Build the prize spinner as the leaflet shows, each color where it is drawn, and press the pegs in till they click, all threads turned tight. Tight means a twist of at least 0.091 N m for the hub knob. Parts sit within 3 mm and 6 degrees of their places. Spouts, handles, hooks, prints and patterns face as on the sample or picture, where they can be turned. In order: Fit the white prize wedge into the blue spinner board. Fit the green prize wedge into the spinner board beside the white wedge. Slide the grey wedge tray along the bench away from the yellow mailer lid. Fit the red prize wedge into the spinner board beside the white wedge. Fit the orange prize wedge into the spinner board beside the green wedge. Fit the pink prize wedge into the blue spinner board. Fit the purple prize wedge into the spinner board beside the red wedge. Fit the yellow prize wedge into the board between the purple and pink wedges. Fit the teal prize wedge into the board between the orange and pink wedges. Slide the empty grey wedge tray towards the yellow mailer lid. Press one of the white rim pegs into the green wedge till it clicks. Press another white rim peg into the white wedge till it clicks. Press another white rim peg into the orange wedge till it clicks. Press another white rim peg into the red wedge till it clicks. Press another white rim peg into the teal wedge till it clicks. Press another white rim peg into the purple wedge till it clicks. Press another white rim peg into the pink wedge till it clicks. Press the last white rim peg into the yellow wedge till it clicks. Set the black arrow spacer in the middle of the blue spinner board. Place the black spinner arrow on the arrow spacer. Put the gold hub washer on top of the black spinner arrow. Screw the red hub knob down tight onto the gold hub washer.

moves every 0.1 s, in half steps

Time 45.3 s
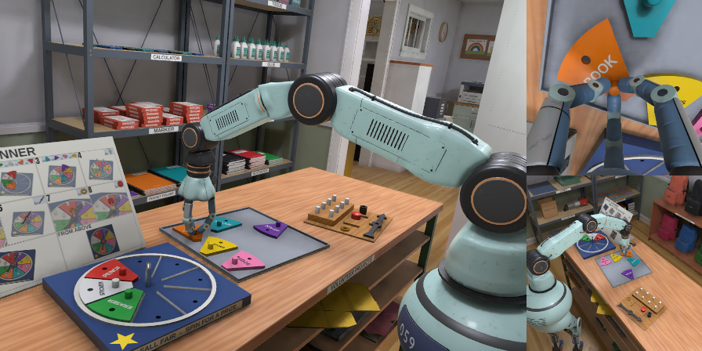C516 R466618522500600500563500423010t500487646i512507646m489506646e530520475

R500486500
R499478496500504500500i488493493
R499474489500510500500
R498476479500520500500
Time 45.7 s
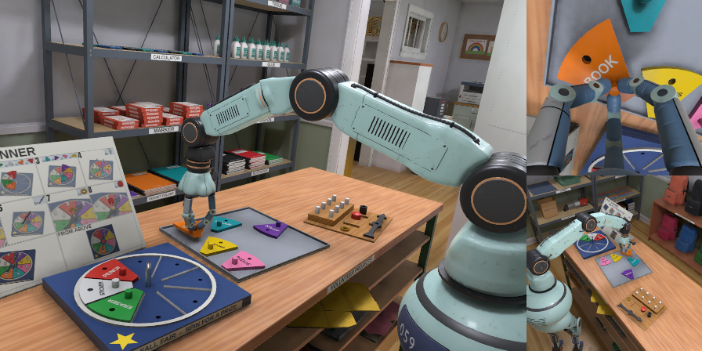C516 R465613521500600500560500420009t500487646i511506646m489506646e530517474

R497482470500528500500
R496484463500534500500
R497488461500538500500
R497490461498538499500
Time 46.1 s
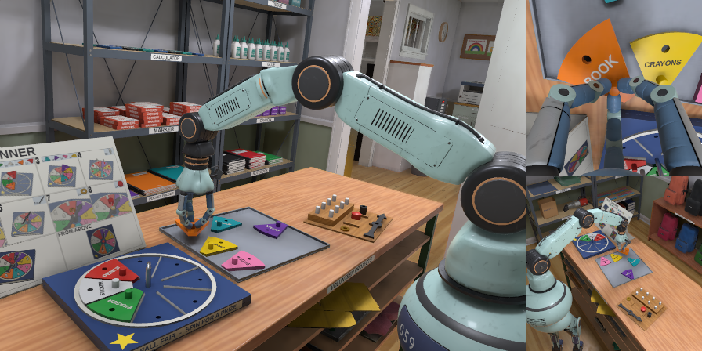C516 R465610513500600500539500408009t500487646i511506646m489506646e531511470

R497490461498538499500
R497490461500538500500
R498490460500538500500
R498490460501538498500
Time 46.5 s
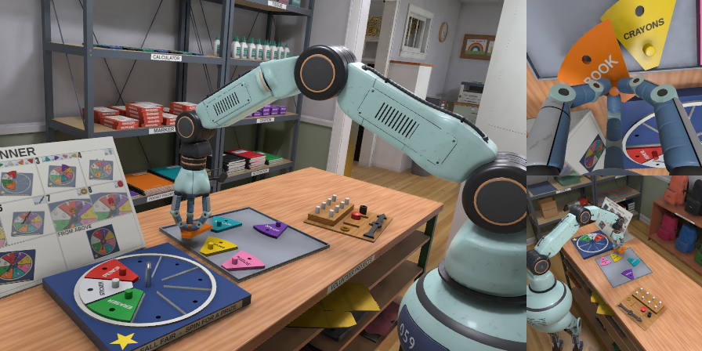C516 R464608505500600500512500401009t500487646i511506646m489506646e530506465

R498490460501538498500
R497490461498536499500
R497490461498538499500
R497490461500538500500
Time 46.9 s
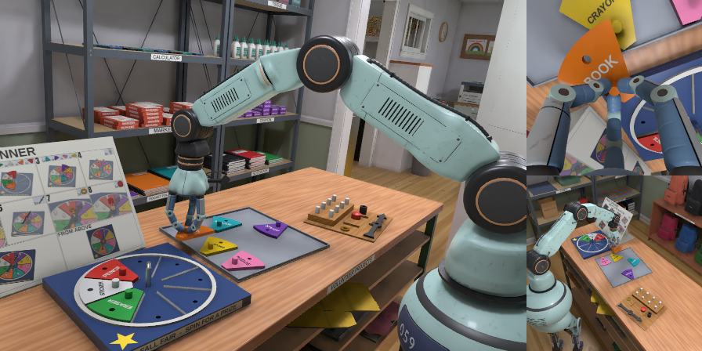C516 R464606496500600500483500401009t500487646i511506646m489506646e531502460

R498490460500538500500
R498490460500538500500
R496490459500538500500
R497490461498538499500
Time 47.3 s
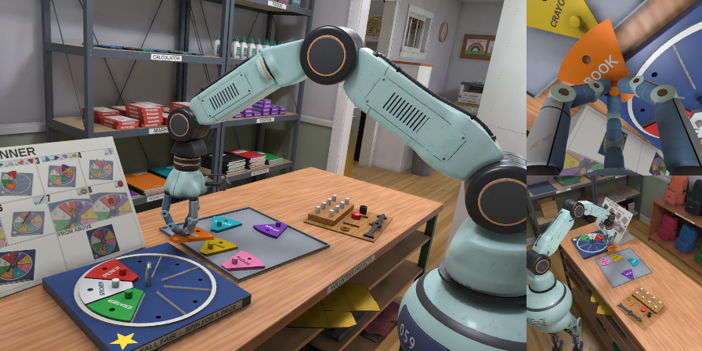C516 R463604487500600500456500410009t500487646i511506646m489506646e531498455

R497490461498538499500
R498492460500536500500
R498490460500538500500
R498488460500538500500
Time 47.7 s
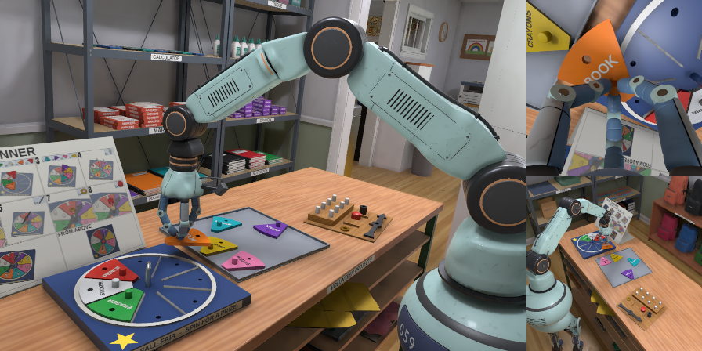C516 R462602479500600500432500426009t500487646i511506646m489506646e531495451

R497490461500538500500
R497490461500536500500
R497490461498538499500
R497490461498538499500
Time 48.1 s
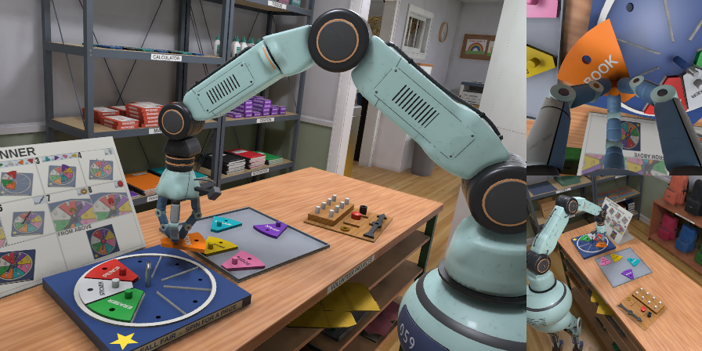C516 R462600470500600500414500448009t500487646i511506646m489506646e532492446

R496490459500538500500
R498490460500538500500
R498490460500538500500
R497490461498538499500
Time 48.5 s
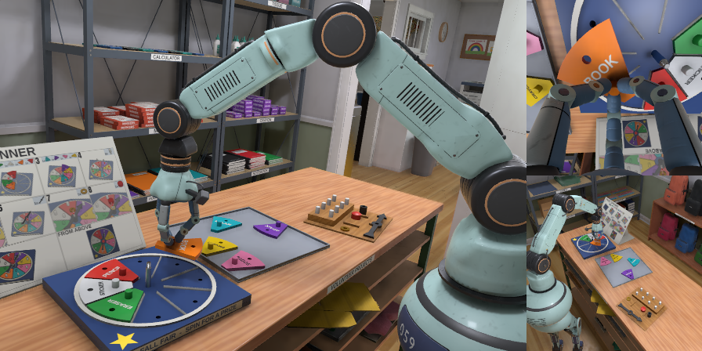C516 R461597462500600500403500475009t500487646i511506646m489506646e533490442

R497492461498538499500
R497492461500538500500
R496492459500538500500
R498496460500536500500
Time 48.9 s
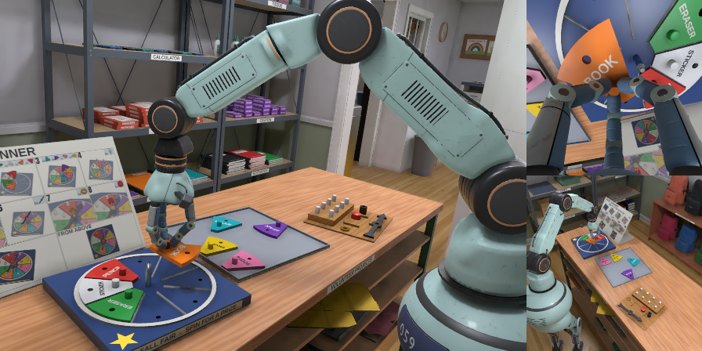C516 R460596453500600500400500503009t500487646i511506646m489506646e533489438

R498498460500538500500
R498500460500538500500
R498500460498538499500
R498502460498538499500
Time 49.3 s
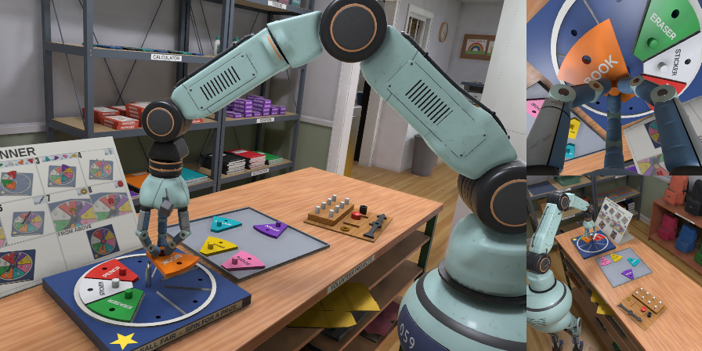C516 R460596444500600500405500531009t500487646i511506646m489506646e533488433

R496504463500536500500
R497512468500536500500
R498520472500538500500
R498530479500540500500
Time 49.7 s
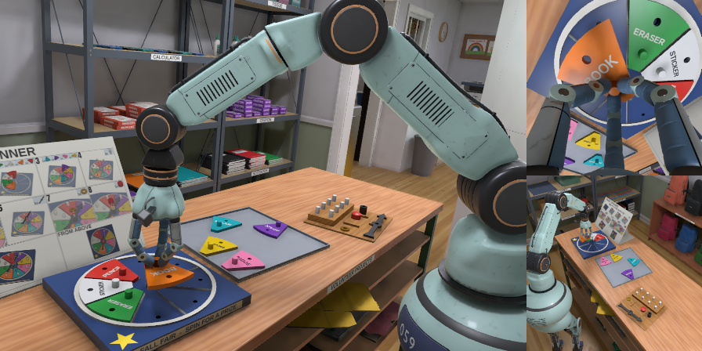C516 R459598437500600500418500557009t500487646i511506646m489506646e532489430

R498534485500538500500
R500536487498532499500
R500536487498526499500
R498528491500518500500
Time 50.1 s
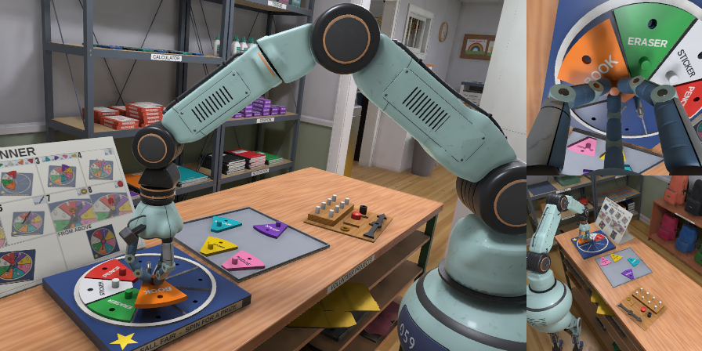C516 R459606434500600500434500575009t500487646i511506646m489506646e529493429

R499520496502510501500
R501510498
hold
hold
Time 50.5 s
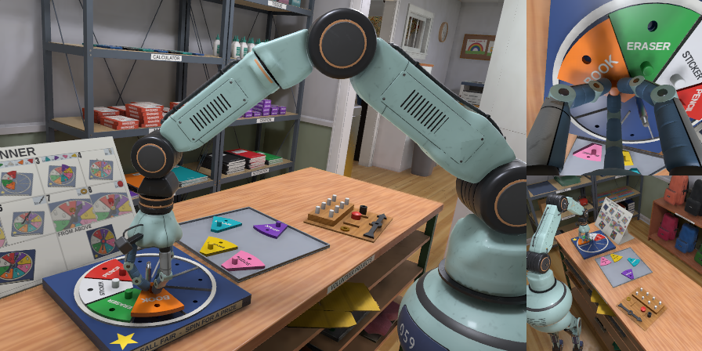C516 R459609433500600501437499578009t500487646i511506646m489506646e528494428

R500502500498500499500
R502506501496498499500
R502512501496498499500
R502516499497498497500
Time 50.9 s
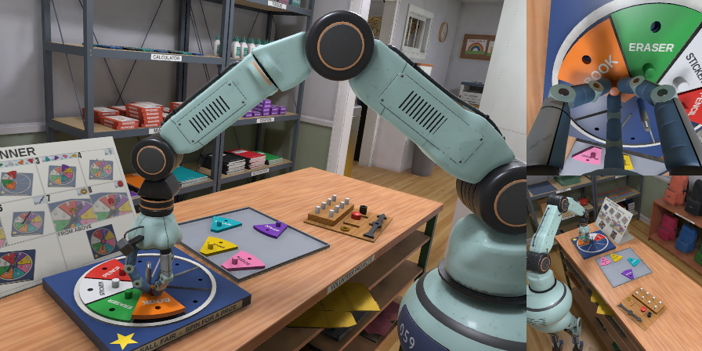C516 R459610433501600498437502577009t500487646i511506646m489506646e528495429

R501514498
R501512498500498500500
R501508498
hold
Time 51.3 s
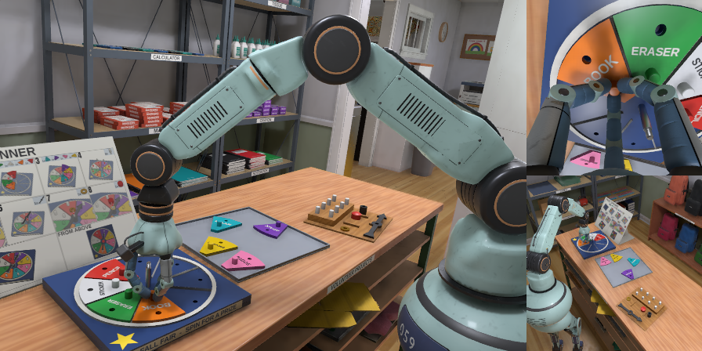C516 R459612433501600498436502577009t500488645i511506646m489506646e526497429

R501502498
hold
Ri489493494
hold
Rt500507497i492495496m509495495
Rt500502499i497498499m503498499
Rt500499500i501500500m499500500
Rt500497500i503502500m497502500
R500502500t500495500i504502500m496502500
hold
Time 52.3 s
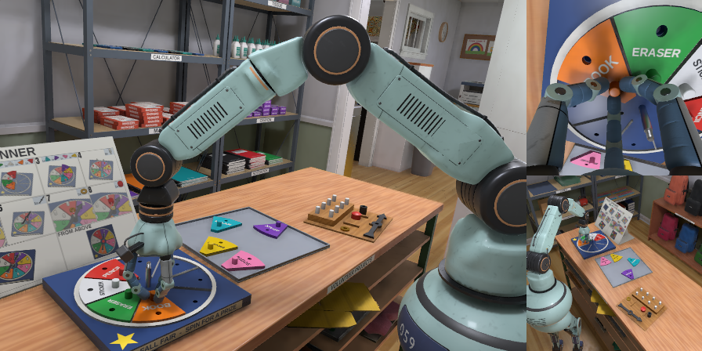C516 R459613433501600498436502577016t500484646i514508646m486508646e526497429

Ri503502500m497502500
Rt500498500m497502500
R500498500i502501500
R501490502t500498501
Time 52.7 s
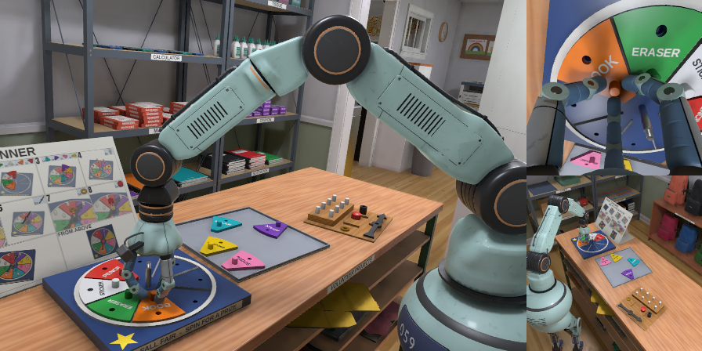C516 R459612433501600498436502577022t500481646i517510646m483510646e526497429

R505480506
R515472521
R528470540500498500500
R544474563
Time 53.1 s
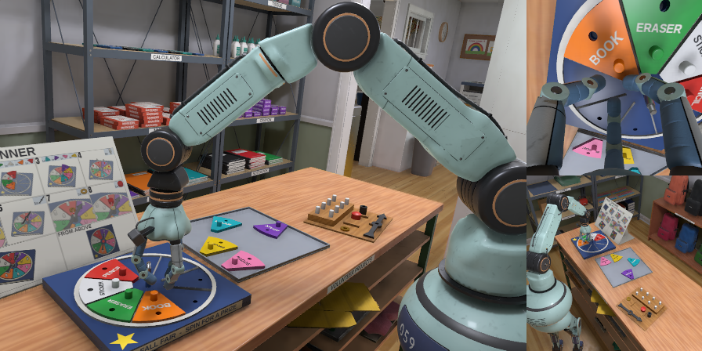C516 R464606439501600498435502576024t500480647i517510646m483510646e530492431

R555484581500496500500
R559492589502496501500
R561498589502496501500
R561502589502496501500
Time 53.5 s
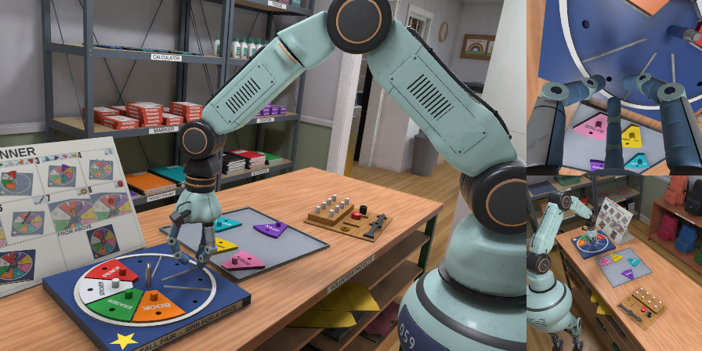C516 R477605458500600499433501574024t500480647i517510646m483510646e537484439

R562504592
R563510590502496499500
R560514587
R552520576502496501500
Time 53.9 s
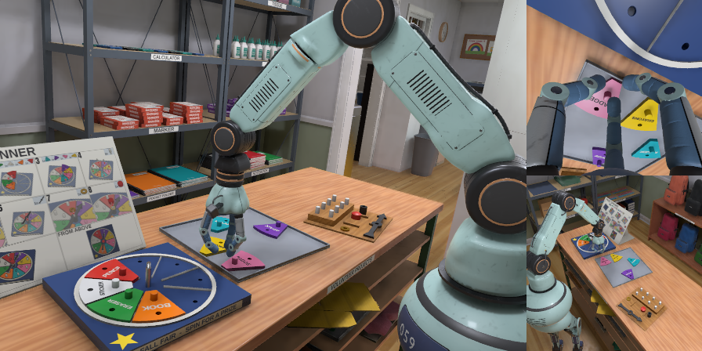C516 R490607477500600499431500573024t500480647i517510646m483510646e542482449

R544524563
R529524542
R515518521
R506510508
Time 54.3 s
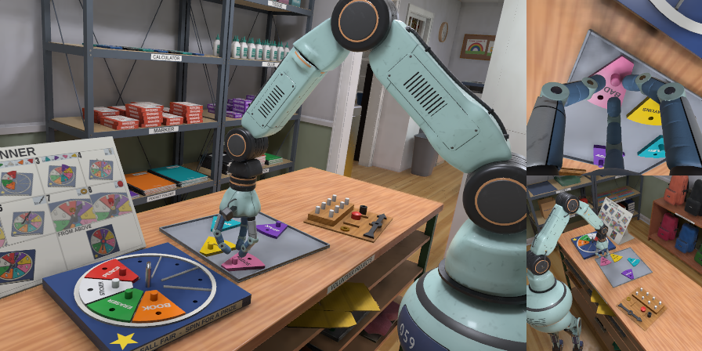C516 R495612485500600500431500572024t500480647i517510646m483510646e543483455

hold
hold
R498504499
R498508499
R499512502
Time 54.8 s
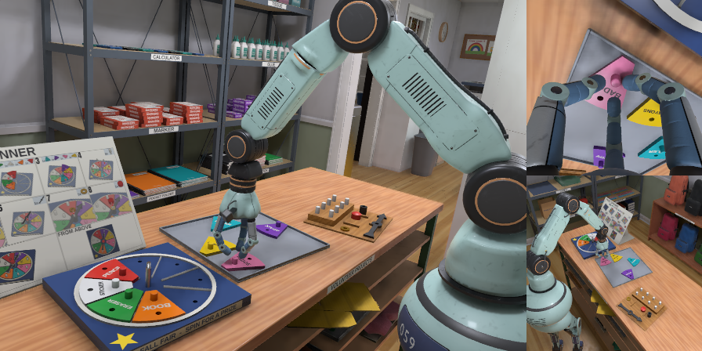C516 R495613485500600500431500572024t500480647i517510646m483510646e542484455

R499516502
R499520502
R498518501t500505500i497498501m503498501
R498514501
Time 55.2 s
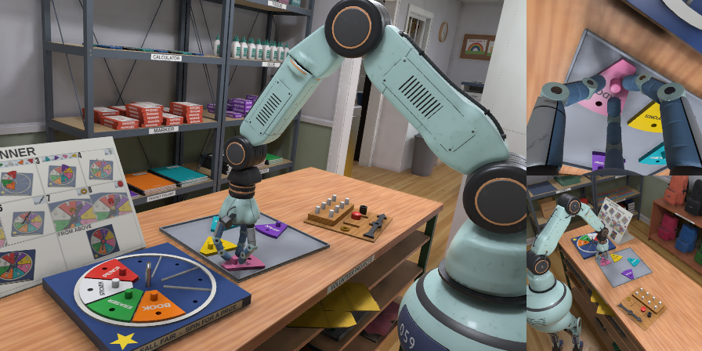C516 R495617485500600500431500572023t500481647i517510646m483510646e541486456

R500508500t500505500i496498500m504498500
Rt500505500i495497500m505497500
R500502500t500505500i495497500m505497500
Rt500505500i495497500m505498500
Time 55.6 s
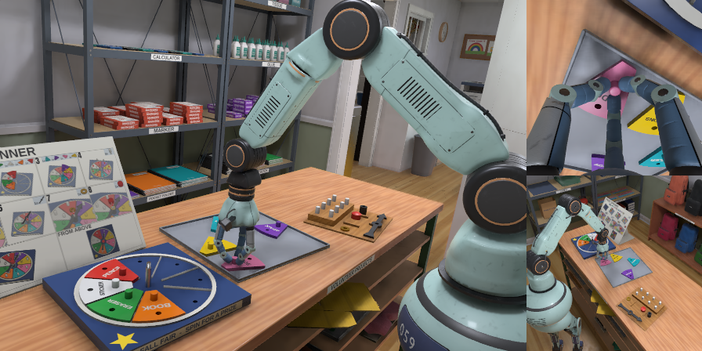C516 R495618485500600500431500572012t500487647i513507647m487507647e540487457

R500500500t500501499i498499499m502499499
Rt500505497i493496496m507496496
Rt500509495i488493492m512493492
Rt500511494i485492491m514492491
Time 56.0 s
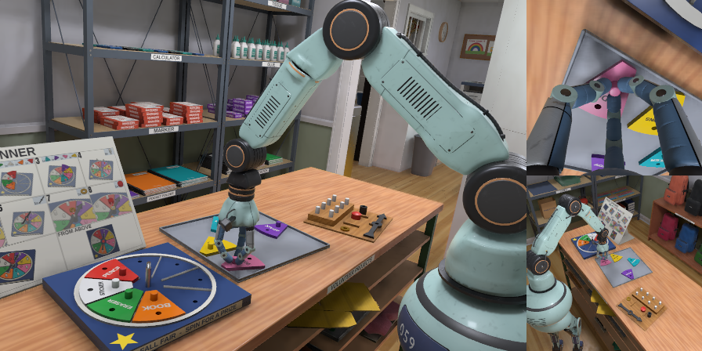C516 R495618485500600500431500572009t500488646i511506647m489506647e540487457

R500494500
R499486498i486492492
R491474489500502500500
R480464477500506500500
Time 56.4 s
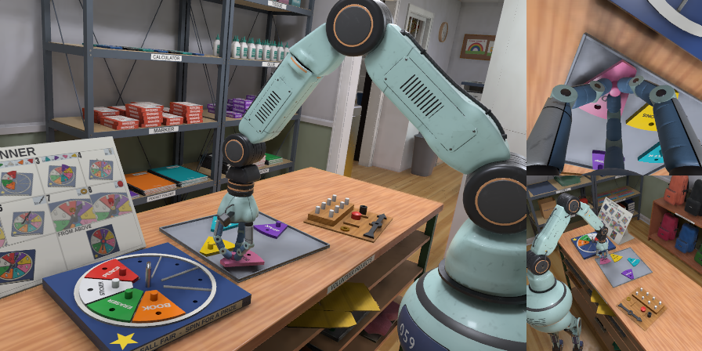C516 R494614484500600500431500573008t500488646i511506647m489506646e541485455

R464462460500512500500
R453464442500516500500
R442472430500518500500
R438482427500518500500
